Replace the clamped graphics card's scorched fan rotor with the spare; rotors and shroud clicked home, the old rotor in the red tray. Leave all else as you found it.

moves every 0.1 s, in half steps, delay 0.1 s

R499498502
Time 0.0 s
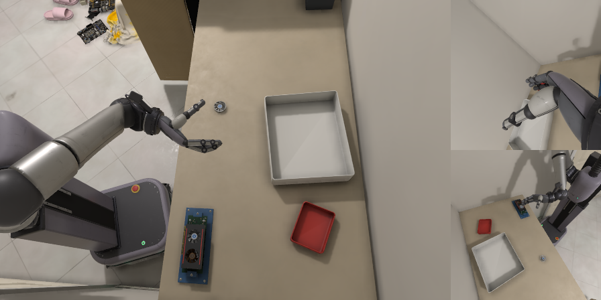C567 R476647329593498535534534412081t513490603i518589604m503590605r489590602e405605276

B504503502
B514511506
B524518510
B527520511
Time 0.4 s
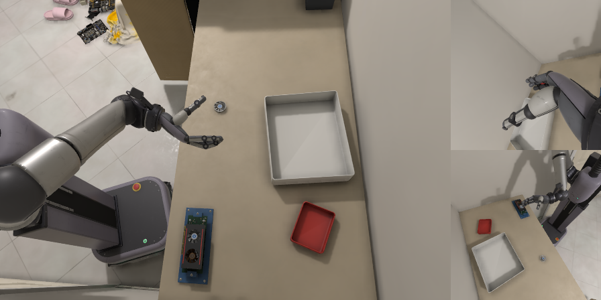C567 R478647333593498537535535413081t513490603i518589604m503590605r489590602e407605279

R506504509 B521515509
hold
hold
hold
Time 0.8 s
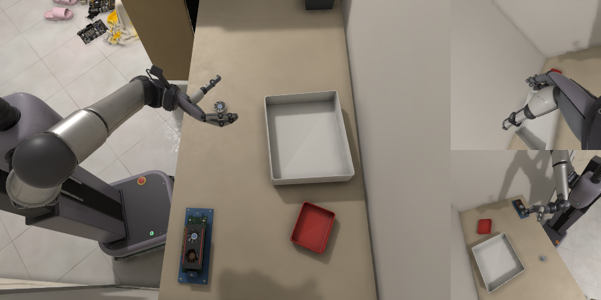C567 R485648345592499538536534413081t513490603i518589604m503590605r489590602e415605289

hold
hold
hold
hold
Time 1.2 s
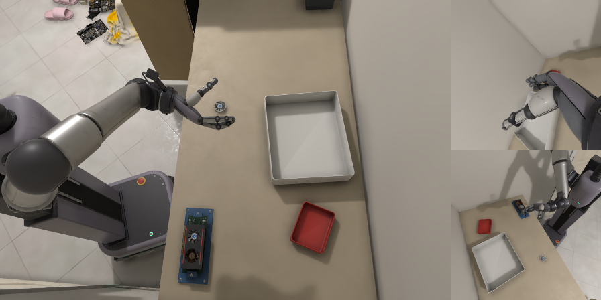C567 R484648344592498538537535414081t513490603i518589604m503590605r489590602e414605289

hold
hold
R502500500498500499500
R509502496495498495500
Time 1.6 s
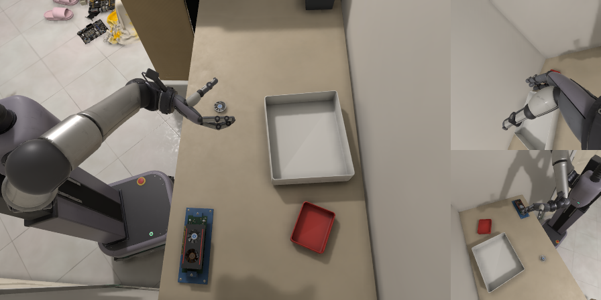C567 R484647343592498538537535414081t513490603i518589604m503590605r489590602e414605289

R518506488489496490500
R526510480484492485500
R532514472479488482500e504504501
R537520467473486480500e504504501
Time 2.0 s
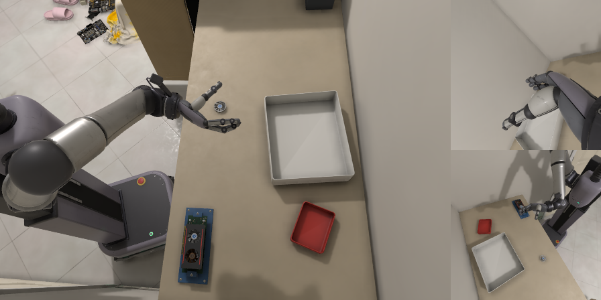C567 R487648341591495541541526413081t513490603i518589604m503590605r489590602e415606289

R538526462466482479500e505504503
R537536456458476479500e506506501
R532546452453472482500e508506498
R523558448448468487500e507508496
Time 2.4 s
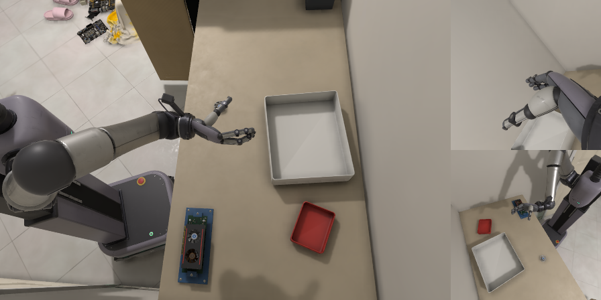C567 R494653335585494553553502415081t513490603i518589604m503590605r489590602e416606289

R513572440445464494500e507508494
R501584432441462501500e505506495
R486594423436460509500e504506491
R471600412436460517500e502504489
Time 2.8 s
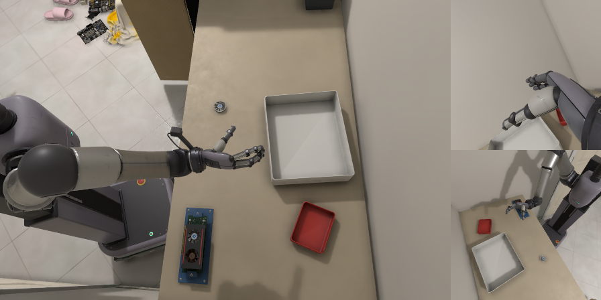C567 R496667324571511569569475432081t513490603i518589604m503590605r489590602e417608288

R455606402436462523500e501502487
R440608393437464531500e500502490
R426606386439466537500e500500490
R413600383442470540500
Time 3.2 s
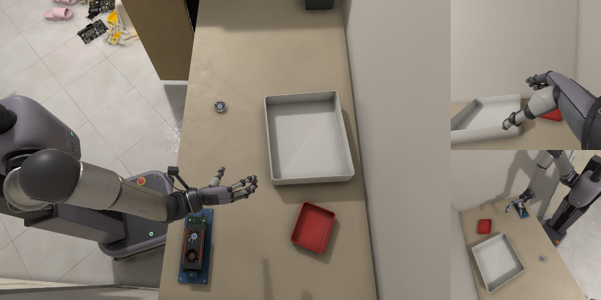C567 R488686307551547572586465462081t513490603i518589604m503590605r489590602e418609286

R403590381446474541500
R397576384452478542500
R399562392458482541500
R404548403463486537500e495498495
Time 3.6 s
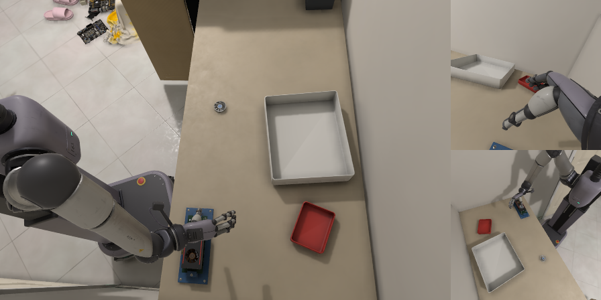C567 R471703286526577559597479485081t513490603i518589604m503590605r489590602e417609284

R414536419471490533500e495498497
R426526437478492528500e495498497
R444516453482494521500e498498499
R465508471489496513500
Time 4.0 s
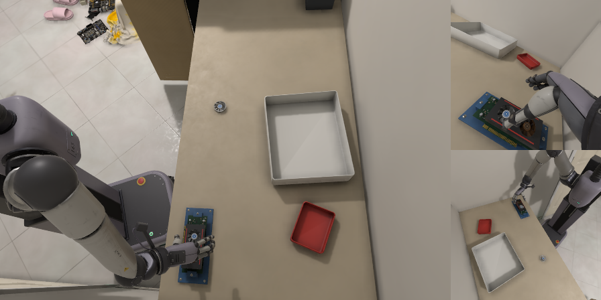C567 R456710271507589546600496493081t513490603i518589604m503590605r489590602e417608283

hold
hold
hold
hold
hold
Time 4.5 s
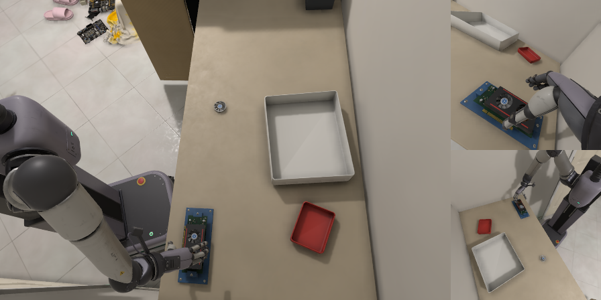C567 R453710268503591542600500494081t513490603i518589604m503590605r489590602e416608283

hold
R499498504
hold
hold
R499498502
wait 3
Ri501500500r500493501
Rm501500500r500468497
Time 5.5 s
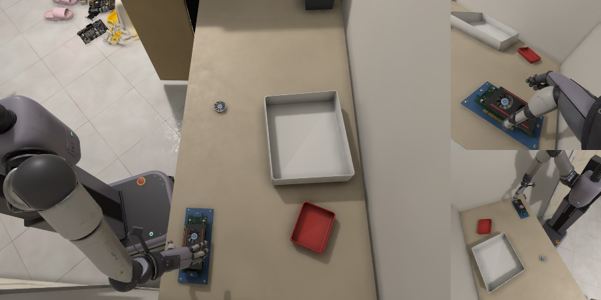C567 R453710269503591542600500494081t513490603i518589604m503590605r489590602e416608283

Ri502500500m502500500r501447475
Rr502456458
Rr501478462
hold
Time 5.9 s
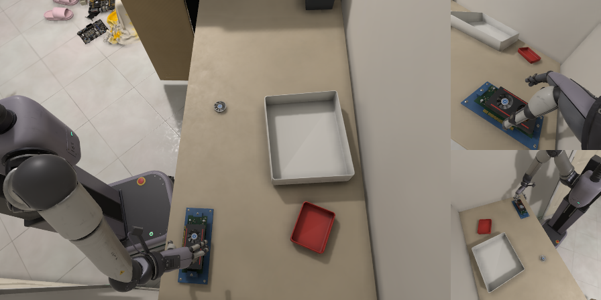C567 R453710269503591542600500494081t513490603i520589604m505590605r491535570e416608283

Rr501499494
Rr501500495
R499510502t500505501i500493501m500495500r500501496
R500528502
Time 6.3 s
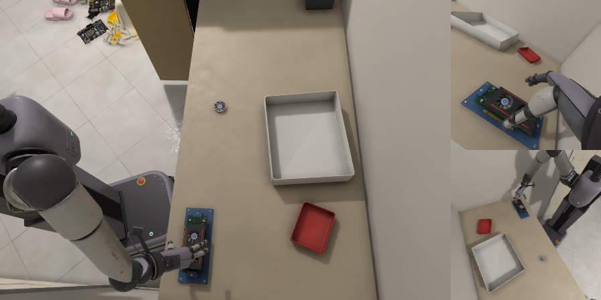C567 R453710269503591542600500494081t513490603i520588604m505589605r492533557e416608283

R502546501t500505501m500495500
R504556501t500505501m500498500
R502560501t500514502i500494501m500494501r500500498
R501558504t500504501i500498500m500498500r501500500
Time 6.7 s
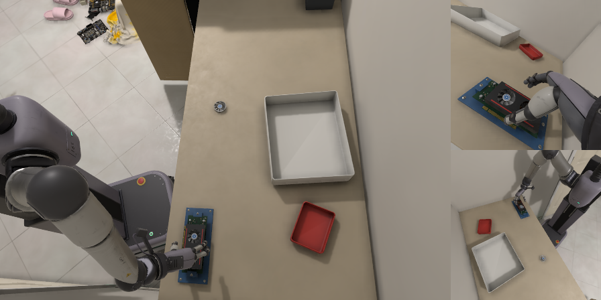C567 R454718269502590543600500495074t513497605i520582605m505584605r491534555e420612280

R500544502498502500500t500497499i500502500r500500501
R500524502r500500501
R500508502
hold
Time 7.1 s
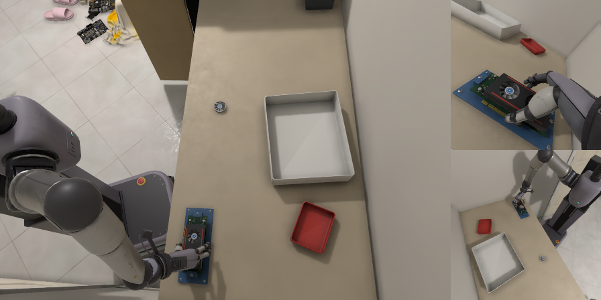C567 R454725269503591542600500494073t513497605i520582606m505582605r492534555e423618277

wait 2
Rt500509500i500493500m500492500
Rt500513500i500489500m500488500
Rt500512500i500490500m500488500
Rt500511500i500490500m500489500
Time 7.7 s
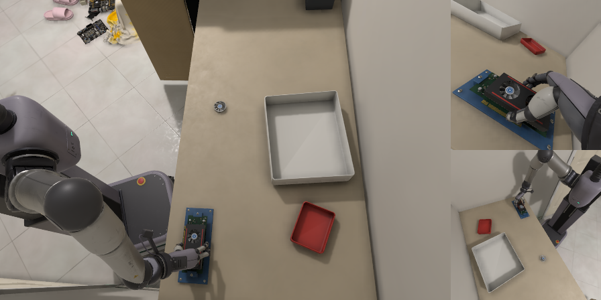C567 R454725269503591542600500494059t513504605i520576606m505575605r492534555e424619277

Rt500507500i500498500m500497500
Rt502525496i499491499m500489497r500500498
Rt503541489i499483498m500481495
Rt504545485i498479497m499478493r500500497
R500490502t504546484i498477496m499476493
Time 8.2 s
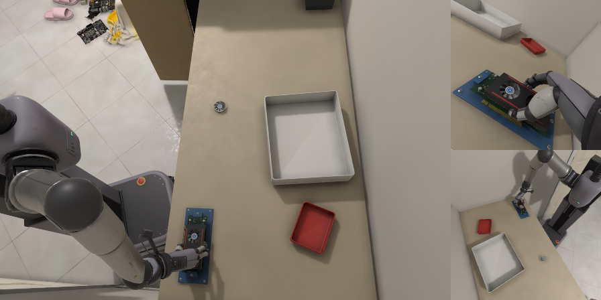C567 R454725269503591542600500494051t513508604i520571605m505571605r492534554e424619277

R500478502m499475493r500500498
R500464500r500500498
R500452500500500500500t505546483i499477496r500500498
R517454502
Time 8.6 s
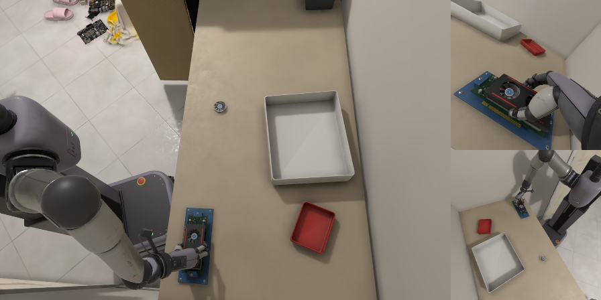C567 R454723269503591542600500494050t512508605i519571605m505571605r492534551e423617278

R545464510t505545484m500476493r500500498
R575476515
R599490520t504543485i499478496m500477493r500501498
R609500520t504541487i499479497m500478494
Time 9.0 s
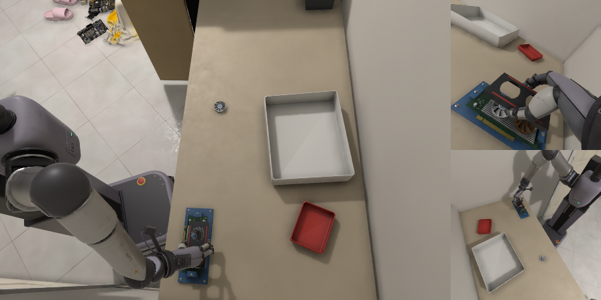C567 R460717270502591542600500494050t513508605i520571605m505571605r492534549e421613282

R614506521t503540487i499480497r500501499
R601524520t503539488i498481497m499479494r500501499
R578550517
R550570511
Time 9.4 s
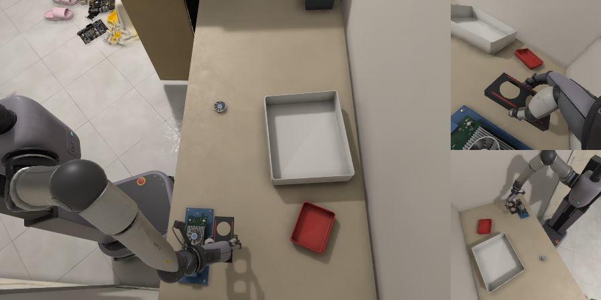C567 R479718273502591542600501494051t513508605i520571605m506571605r492535548e426618285

R524574505t504541487i499480497m500478494
R506564501
R498548500
R496530501
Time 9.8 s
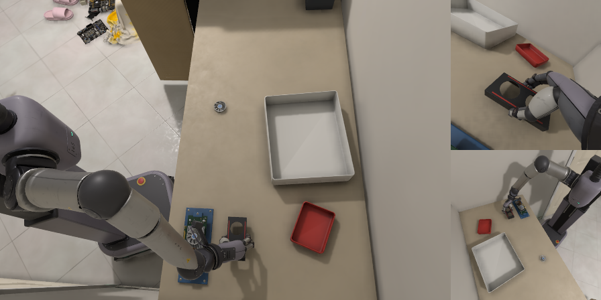C567 R486730275502591542600501494051t513508605i520571605m506571605r492536547e432629283

R499514502
hold
hold
R498502500t502532492i499485498m499484496
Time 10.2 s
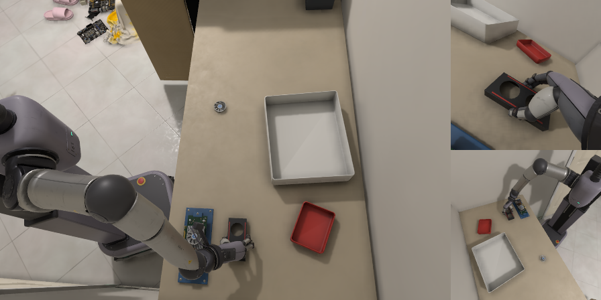C567 R486734275503591542600500494051t513508605i520571605m506571605r492536547e433632282

R498504500t500511499i499495500m500494499
R498502500t500499500i500501500m500501500
Rt500498500i500502500m500502500
R498500500t500498500i500504500m500504500
R498498500t500498500i500504500m500505501
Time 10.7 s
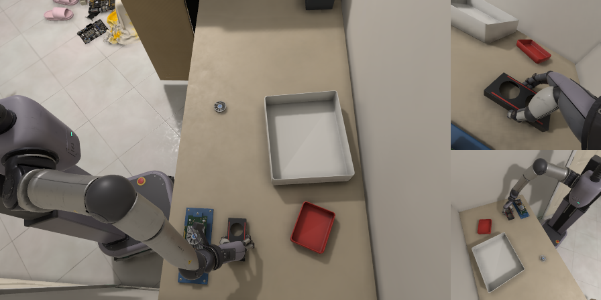C567 R486734275503591542600500494056t513504604i520573605m506572605r492536547e433632282

R499496502t500489499i500510500m499513500r500499504
R499492502t500493500i500506500m499514500
R499474502t500497500i500501500m498512500r500499505
R496452501t500502500m499501500r500499504
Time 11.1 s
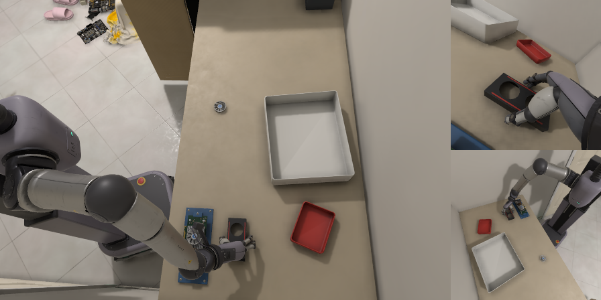C567 R486733275502591542600500494074t513497604i520581606m506585605r492535551e433632282

R487428497496500501500m500494500r500499504
R472416494490500500500m500492500
R445430484480500501500
R420454475470500503500
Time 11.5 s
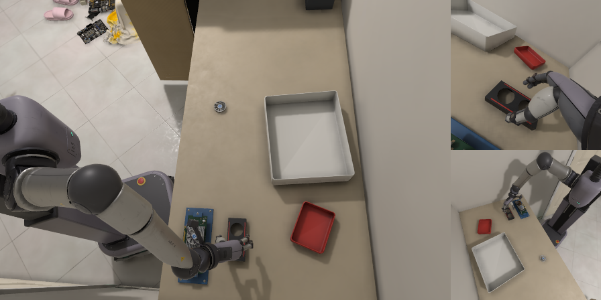C567 R483722274502592539600500494069t513499604i520579606m505581605r492534555e429624285

R403476469464500502500t500501500
R398486466460498503500
R396490467460498503500
R400496468460500505500e492490561
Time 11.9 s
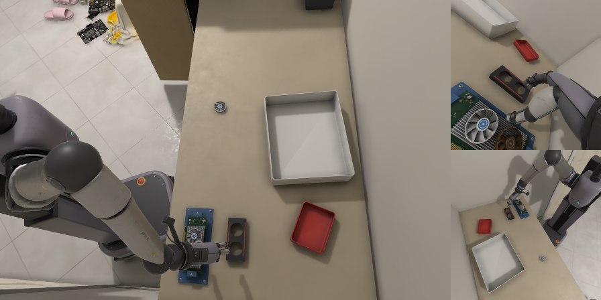C567 R467717268501598518600500494067t513500604i520579606m505580605r492534555e423614292

R420514475468500503500
R445534484478500503500
R472546492
R487544497
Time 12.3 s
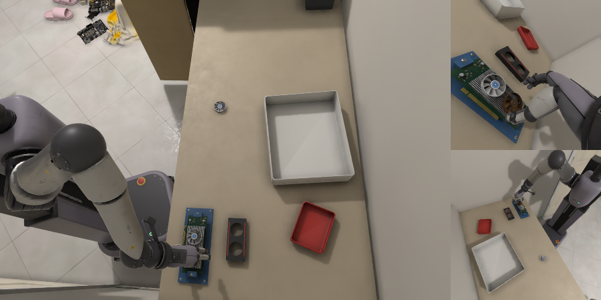C567 R454720263500600501600500494067t513500604i520579606m505580605r492534555e423614300

R496528499
hold
R499502502
hold
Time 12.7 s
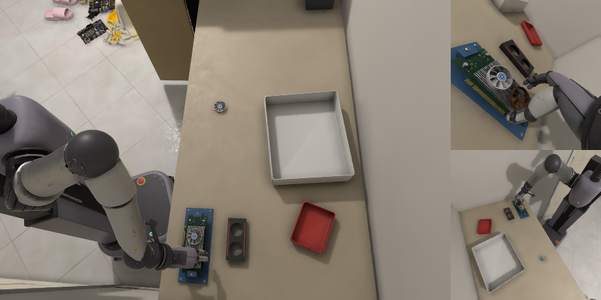C567 R454725262499600500600501494067t513500604i520579606m505580605r492534555e427619300

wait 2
Rt500510500i500493500m500492500
Rt500514500i500489500m500488500
Rt500513500i500489500m500488500
Rt500512500i500489500m500488500
Rt500499500i500495500m500495500
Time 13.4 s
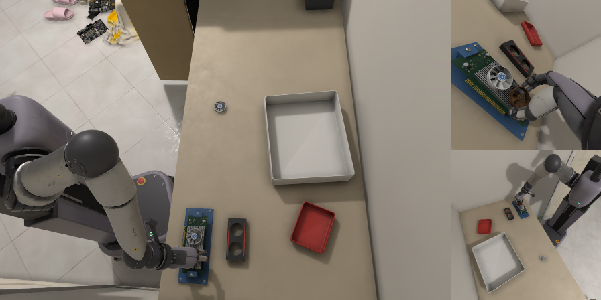C567 R454725262499600500600501494045t513511604i520569606m505569605r492534555e427619300

Rt500510498i499497499m500496498r500500499
Rt502528493i498490498m500488496r500500498
Rt504542484i498482496m500481493r500500497
R498492500i498482496m500479493
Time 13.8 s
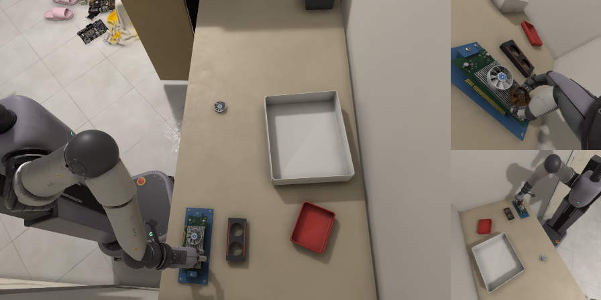C567 R454725262499600500600501494040t514514604i520565605m505567605r492534554e427619300

R500482500t503543482i498478494m500475491r500500498
R500468502i498477494r500500498
R500454502r500500498
R499452502t504542481r500500498
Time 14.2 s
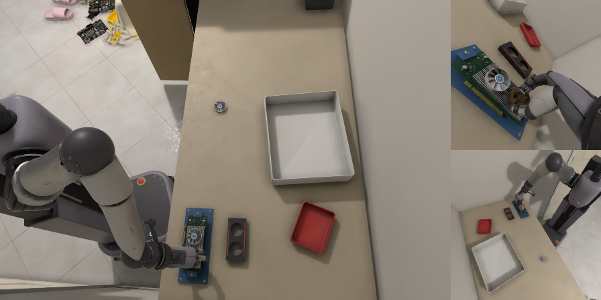C567 R454722262500600500600500494037t513515604i520564605m506565605r492534551e426617300

R498452500
R498460500t505540483i498481495m499479492r500501498
Rt505539484i498482495
Rt505538485m499480493
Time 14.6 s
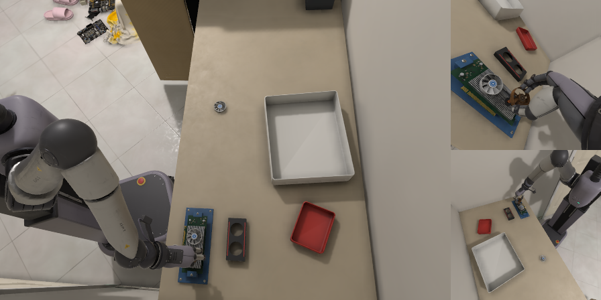C567 R454715262500600500600500494037t512515604i521563605m506565605r492534549e420611301

R500496502t504535487i497484496m499481494r500501499
Rt504533489i497486497m499482495
Rt504531490m499483495
Rt504534488i498484497m499481494r500501499 B501500500
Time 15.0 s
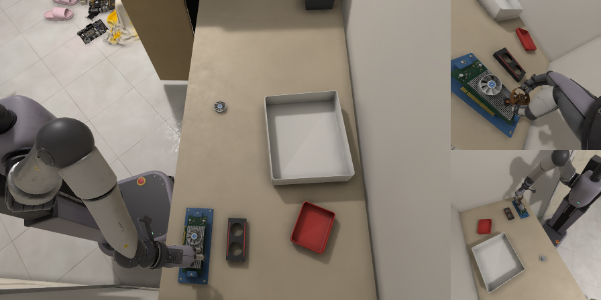C567 R454714262499600500600501494037t513515604i520564605m506565605r492535548e419610301

Rt503535487i498484496 B509497500
Rt503536486i498482495m499480493 B523491500
Rt503538485i498481495m499479492 B536485500
Rt504539484i498480495m500478492 B544483500
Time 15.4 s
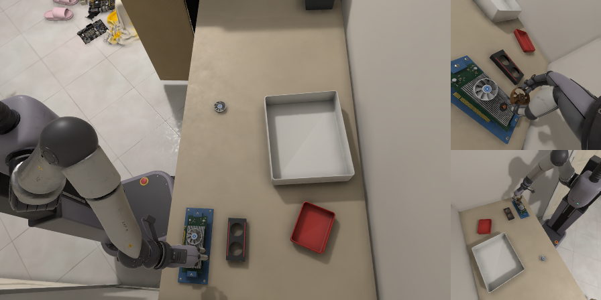C567 R459713262500600500600500494037t514515604i520564605m504565605r492536547e424610301

Rt504540483 B544483500
B535486500
B520492500
hold
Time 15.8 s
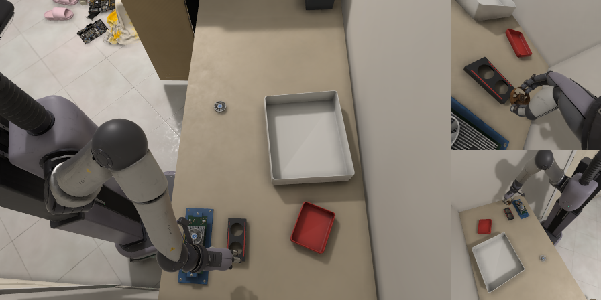C567 R479715261499600500600501494037t514515604i521564605m505565605r492536547e443610300

Rt503539484i497481495m499479492
R494496501
hold
hold
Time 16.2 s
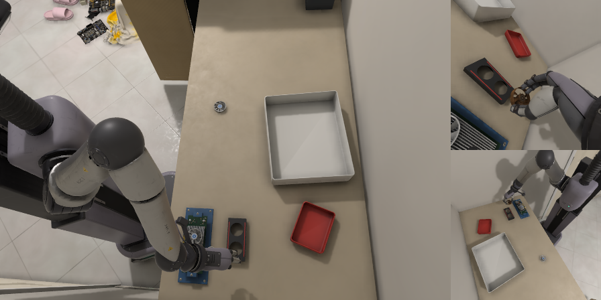C567 R478714261500600500600500494037t514515604i520564605m504565605r492536547e444610300

hold
hold
hold
hold
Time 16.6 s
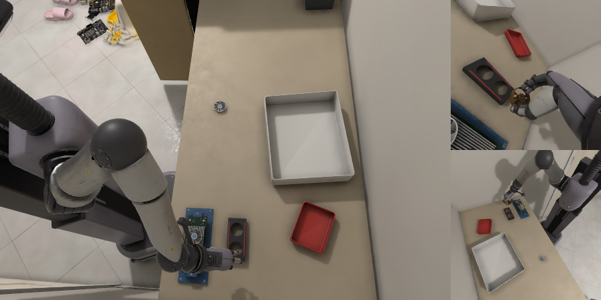C567 R478714260499600500600501494037t514515604i519564605m504565605r492536547e444610300

hold
R523500509506502499500
R547504518512502497500
R581506529520504497500
R604510533526506496500
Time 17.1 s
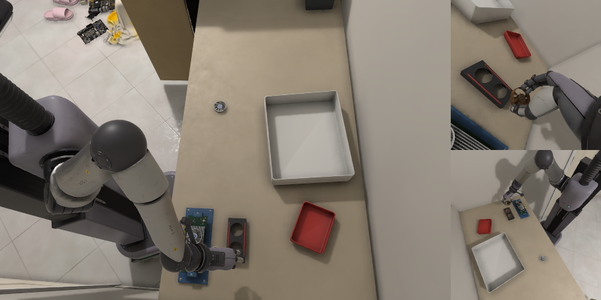C567 R482715262500600503600500493037t514515604i519564605m504565605r492536547e444610299

R618510538530508495500
R624510541532508495500e528536454
R624510541532508495500t502539483e531544458
R624510541532508495500e537554463
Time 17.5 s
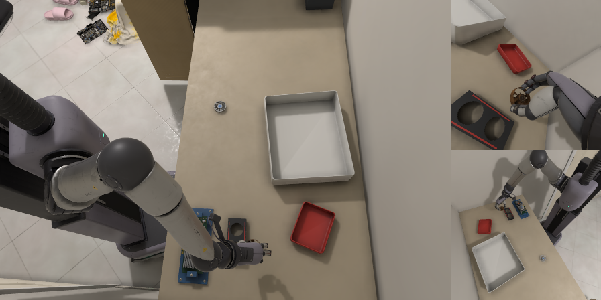C567 R501717268502598519599500489037t514515604i519564605m504565605r492536547e448614291

R624512541532508495500
R623512541532508495500
R622512539531508493500
R616510539531508493500
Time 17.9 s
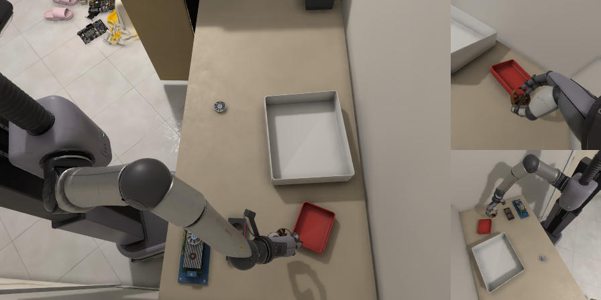C567 R522719276505593537599500485037t512515604i519564605m504565605r492536547e454624286

R598508535525506494500
R574506528519504495500
R543504517512502497500
hold
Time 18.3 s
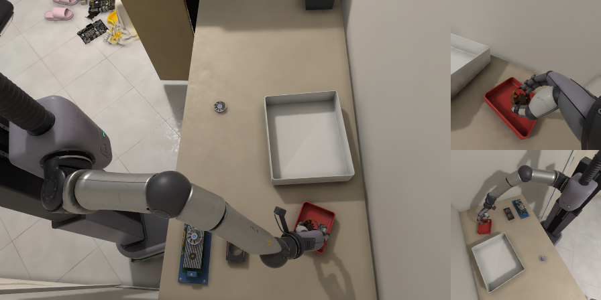C567 R541720282509585551598500481037t512515604i519564605m504565605r492536547e460637285

hold
hold
hold
hold
hold
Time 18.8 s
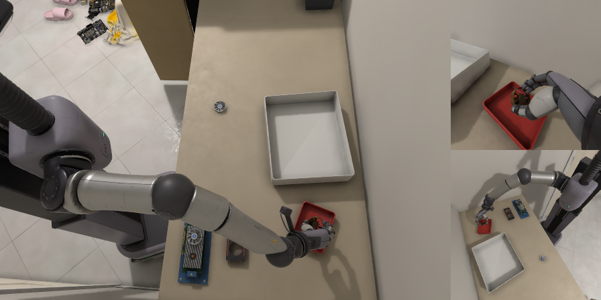C567 R543721283510584553598500481037t512515604i519564605m504565605r492536547e461640285

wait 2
R499510502486500501500
R499526504470500505500
R499538506459500508500
R500542508457502508500
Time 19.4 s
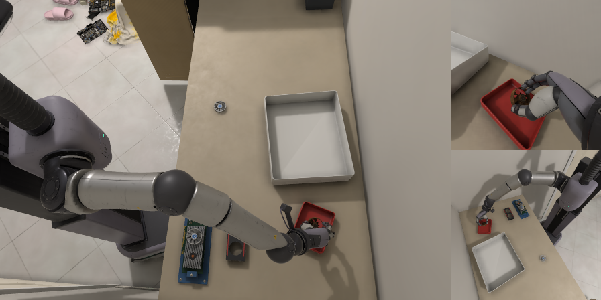C567 R543724283509589545598500481037t512515604i519564605m504565605r492536547e461640287

R499540506464502506500
R499536504477500505500
R499522502488500503500
R498510500
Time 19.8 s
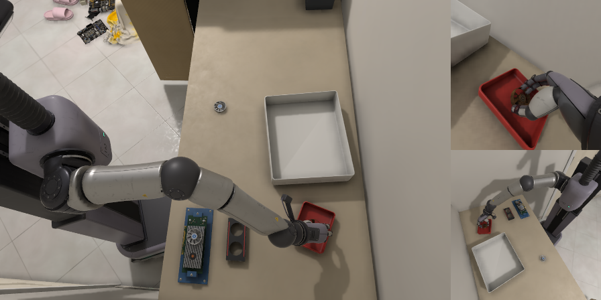C567 R543731283505596527598500481037t512515604i519564605m504565605r492536547e462644295

hold
hold
R496500501t502531490i499485497m501483495
Rt500511498i500495499m501494499
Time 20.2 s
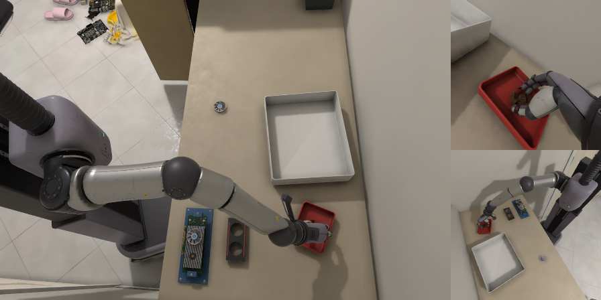C567 R543732283505596526598500481037t512515604i520564605m504565605r492536547e463645296

Rt500499500i500501500m500501500
R498498500t500498500i499502500m499502500
R499496502t500498500i499503500m499503500
R499494502t500497500i500504500m499504500
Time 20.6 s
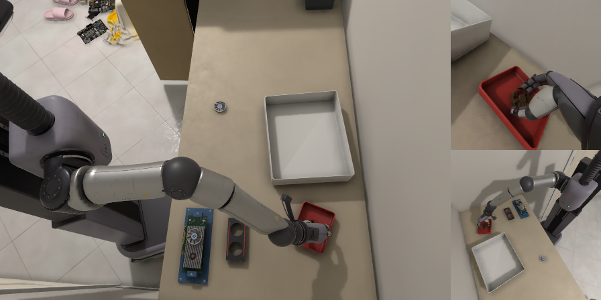C567 R543732283505596526598500481042t512512604i520566605m504568605r492536547e463645296

R499492502t501488500i500511500m500512500r500499504
R498488500t501491500i500508500m501510500
R498470500t501495500i500503500m502506500r500499504
R498448500r500499504
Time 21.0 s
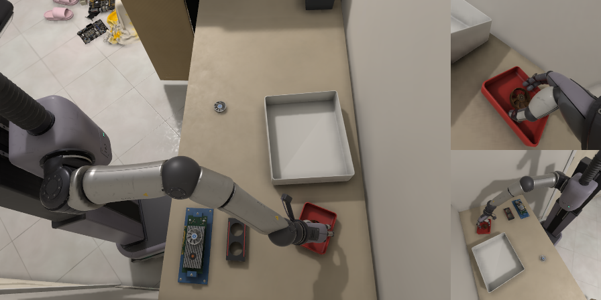C567 R543731283505596526598500480058t512505605i519575605m504576606r492535550e463644296

R499434502r500499504
R497434503m500498500r500499503
R496454501m500497500
Rm500497500r500500501
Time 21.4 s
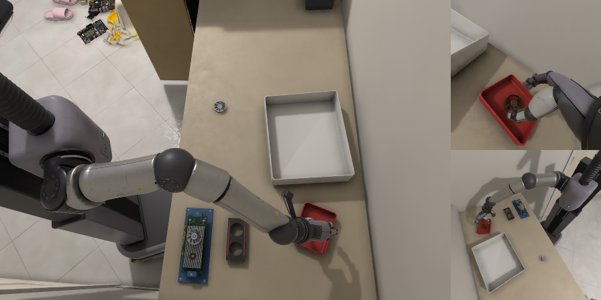C567 R543721283505596526598500480060t513504605i519574605m505577605r492534554e461638298

hold
hold
hold
B496502500
B485506500
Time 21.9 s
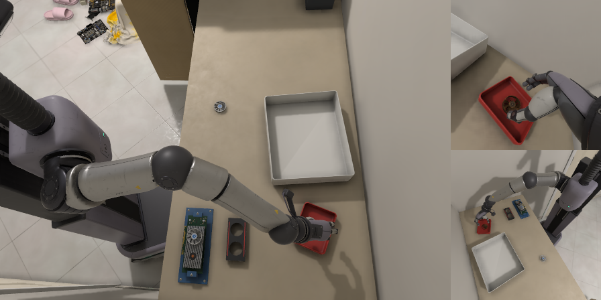C567 R543720283505596526598500481059t513504605i519574605m505575606r492534555e460637298

B470511500
B457516499
R490490500 B451519499
B452518499
